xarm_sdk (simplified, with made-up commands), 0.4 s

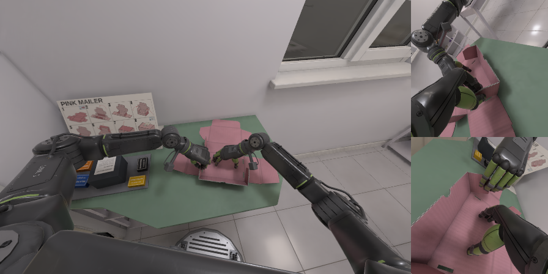R 458 -41 796, 1 -1 -100, 4 100 -1, 88, tips 15 0 126, 21 98 126, 1 108 124, -12 100 122, -28 100 105. L 404 78 845, 12 0 -99, 0 100 0, 0, tips 17 -40 123, 21 -52 125, 3 -52 125, -13 -48 121, -28 -49 109. Base. Head 9 49. Camera 96 12 1405, 65 10 -75, 15 -99 0
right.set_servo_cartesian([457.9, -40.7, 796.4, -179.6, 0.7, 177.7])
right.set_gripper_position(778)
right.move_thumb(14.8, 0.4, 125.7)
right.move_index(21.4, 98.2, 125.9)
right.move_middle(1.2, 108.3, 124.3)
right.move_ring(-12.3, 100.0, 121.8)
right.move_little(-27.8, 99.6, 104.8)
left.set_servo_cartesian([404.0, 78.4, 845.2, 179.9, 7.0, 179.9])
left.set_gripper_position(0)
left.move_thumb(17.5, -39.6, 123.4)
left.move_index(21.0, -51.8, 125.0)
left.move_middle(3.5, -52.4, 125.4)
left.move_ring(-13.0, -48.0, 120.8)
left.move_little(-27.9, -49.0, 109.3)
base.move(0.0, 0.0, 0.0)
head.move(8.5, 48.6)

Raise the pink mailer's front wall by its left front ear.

right.set_servo_cartesian([453.6, -44.7, 780.1, -177.7, -0.2, 178.1])
right.set_gripper_position(646)
right.move_thumb(15.2, 13.3, 126.6)
right.move_index(21.1, 89.5, 127.4)
right.move_middle(3.7, 101.5, 126.0)
right.move_ring(-12.4, 100.4, 121.8)
right.move_little(-27.8, 100.3, 104.3)
left.set_servo_cartesian([430.0, 79.4, 826.9, 179.9, 10.5, 180.3])
left.move_thumb(14.7, -60.4, 114.5)
left.move_index(19.9, -40.8, 120.2)
left.move_middle(4.5, -45.1, 121.3)
left.move_ring(-12.1, -46.3, 119.9)
left.move_little(-27.6, -49.7, 109.3)
base.move(0.1, -0.1, 0.0)
head.move(8.4, 48.7)
